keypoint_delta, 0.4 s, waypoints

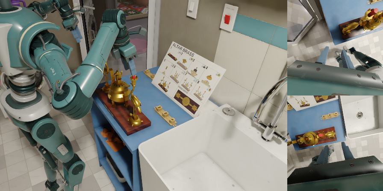R -45 417 743, 22 96 15, 54 0 -84, 40. L -353 466 1174, 30 95 1, 3 0 -100, 41. Base. Camera 786, 1 59 81, 100 -2 0

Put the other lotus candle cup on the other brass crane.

R498490475499500498498499498 L500500500 B500500500
